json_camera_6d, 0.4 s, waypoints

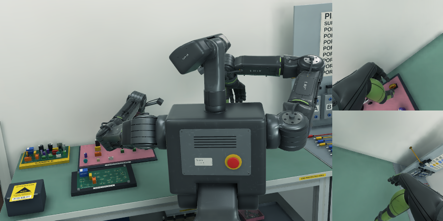R 260 -15 1671, 7 95 30, 40 -30 87, 96, tips 15 -12 123, 21 106 124, 4 106 125, -13 107 122, -28 104 102. L -114 106 1980, 7 95 30, 17 28 -94, 11, tips 15 -28 124, 16 -65 126, 6 -43 74, -10 -40 66, -21 -40 59. Base. Camera 1559, -7 -95 -30
{"right": {"position": [0.260, -0.015, 1.671], "rotation": [-0.914, -0.060, 0.401, 0.399, -0.302, 0.866], "gripper": 0.096, "thumb": [0.015, -0.012, 0.123], "index": [0.021, 0.106, 0.124], "middle": [0.004, 0.106, 0.125], "ring": [-0.013, 0.107, 0.122], "little": [-0.028, 0.104, 0.102]}, "left": {"position": [-0.114, 0.106, 1.980], "rotation": [0.983, -0.116, 0.144, 0.171, 0.282, -0.944], "gripper": 0.011, "thumb": [0.015, -0.028, 0.124], "index": [0.016, -0.065, 0.126], "middle": [0.006, -0.043, 0.074], "ring": [-0.010, -0.040, 0.066], "little": [-0.021, -0.040, 0.059]}, "base": [0.000, 0.000, 0.000]}

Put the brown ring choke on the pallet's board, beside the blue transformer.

{"right": {"position": [0.260, -0.015, 1.671], "rotation": [-0.914, -0.059, 0.401, 0.399, -0.302, 0.866], "gripper": 0.096, "thumb": [0.015, -0.012, 0.123], "index": [0.021, 0.106, 0.124], "middle": [0.004, 0.106, 0.125], "ring": [-0.013, 0.107, 0.122], "little": [-0.028, 0.104, 0.102]}, "left": {"position": [-0.114, 0.115, 1.983], "rotation": [0.983, -0.116, 0.144, 0.171, 0.282, -0.944], "gripper": 0.006, "thumb": [0.015, -0.029, 0.125], "index": [0.015, -0.062, 0.126], "middle": [0.006, -0.043, 0.075], "ring": [-0.010, -0.040, 0.067], "little": [-0.021, -0.039, 0.059]}, "base": [0.000, 0.000, 0.000]}
